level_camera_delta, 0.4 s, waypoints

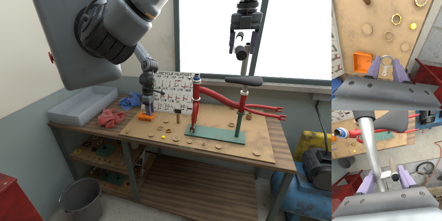R 274 159 695, 0 100 0, 95 0 -33, 61. L -127 564 963, 0 100 0, -33 0 -94, 37. Base. Camera 698, -3 50 86, 100 6 0

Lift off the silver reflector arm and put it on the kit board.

R500498500500500500490 L492584502500500499490 B500500500
